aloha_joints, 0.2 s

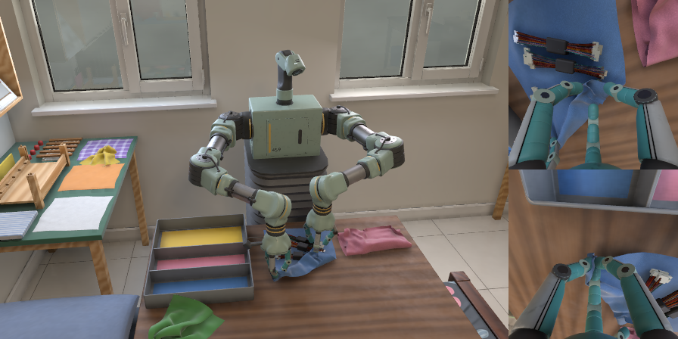R joints 90 22 -99 78 -121 93 56, 596 -112 43, 10 0 -99, -89 45 -9, 0, tips 0 -6 148, 7 6 148, -6 7 148. L joints 95 16 -102 87 -107 99 137, 494 45 67, -14 0 -99, -15 99 2, 36, tips 0 26 146, 22 -13 147, -23 -13 146. Torso joints 243. Base. Camera 1643 -267 973, -88 8 -47, 10 100 -2
[1.657, 0.286, -1.785, 1.517, -1.875, 1.722, 2.389, 0.25, 0.000, 0.026, 0.146, 0.022, -0.013, 0.147, -0.023, -0.013, 0.146, 1.574, 0.380, -1.735, 1.369, -2.108, 1.615, 0.985, 0.00, 0.000, -0.006, 0.148, 0.007, 0.006, 0.148, -0.006, 0.007, 0.148, 0.243, 0.000, 0.000, 0.000]

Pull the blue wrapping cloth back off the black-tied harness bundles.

[1.619, 0.243, -1.786, 1.451, -1.860, 1.720, 2.383, 0.25, 0.000, 0.026, 0.146, 0.022, -0.013, 0.147, -0.023, -0.013, 0.146, 1.574, 0.380, -1.735, 1.369, -2.108, 1.614, 0.986, 0.25, 0.000, 0.022, 0.129, -0.023, -0.014, 0.120, 0.025, -0.015, 0.119, 0.243, 0.000, 0.000, 0.000]
